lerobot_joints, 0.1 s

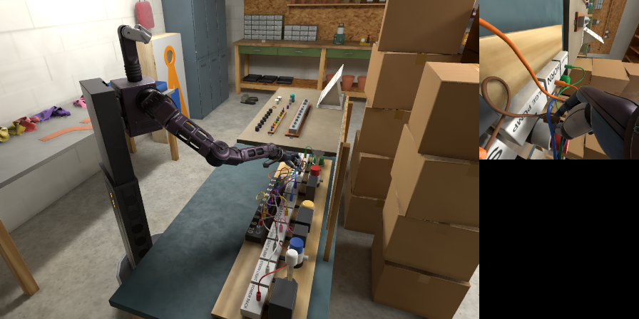R joints 34 42 -32 59 17 -27 -24, 625 -449 83, 36 -68 -64, 88 47 0, 2, tips 10 29 105, 14 49 106, 5 38 52, -8 35 48, -18 35 43. Torso joints 740. Base. Camera -296 -1275 838, 49 71 -50, 82 -58 -2
{"j1.pos": 34.3, "j2.pos": 42.1, "j3.pos": -32.0, "j4.pos": 59.4, "j5.pos": 17.3, "j6.pos": -27.4, "j7.pos": -23.7, "grip.pos": 2, "thumb_x.pos": 9.9, "thumb_y.pos": 29.1, "thumb_z.pos": 104.8, "index_x.pos": 13.7, "index_y.pos": 48.8, "index_z.pos": 106.2, "middle_x.pos": 5.4, "middle_y.pos": 37.8, "middle_z.pos": 52.4, "ring_x.pos": -8.0, "ring_y.pos": 34.6, "ring_z.pos": 47.9, "little_x.pos": -18.2, "little_y.pos": 34.7, "little_z.pos": 43.3, "t1.pos": 740.4, "forward.pos": 0.0, "left.pos": 0.0, "turn_left.pos": 0.0}

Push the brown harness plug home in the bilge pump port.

{"j1.pos": 34.3, "j2.pos": 42.7, "j3.pos": -31.9, "j4.pos": 60.6, "j5.pos": 17.7, "j6.pos": -28.3, "j7.pos": -23.6, "grip.pos": 0, "thumb_x.pos": 14.6, "thumb_y.pos": 49.8, "thumb_z.pos": 97.4, "index_x.pos": 16.9, "index_y.pos": 28.5, "index_z.pos": 97.2, "middle_x.pos": 5.4, "middle_y.pos": 37.8, "middle_z.pos": 52.3, "ring_x.pos": -8.0, "ring_y.pos": 35.3, "ring_z.pos": 47.1, "little_x.pos": -17.7, "little_y.pos": 34.0, "little_z.pos": 43.7, "t1.pos": 740.3, "forward.pos": 0.0, "left.pos": 0.0, "turn_left.pos": 0.0}
